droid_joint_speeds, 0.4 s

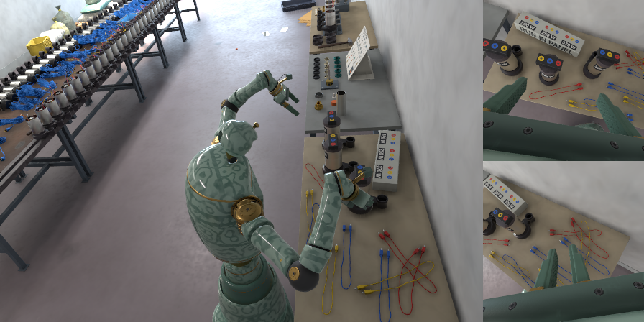R joints 99 77 -50 116 131 -110 57, 455 -352 477, 61 21 -77, 34 -94 0, 19. L joints 104 77 -55 116 131 -108 57, 455 345 477, 60 -22 -77, -34 -94 1, 110. Torso joints 334. Base. Camera -18 -1187 1428, 8 79 -61, 96 -23 -17

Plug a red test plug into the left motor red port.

[-0.01, 0.01, 0.00, 0.00, 0.00, 0.01, -0.01, 0.83, 0.01, -0.01, 0.00, 0.01, 0.00, -0.01, 0.02, 0.00, 0.000, 0.123, 0.183, 0.003]
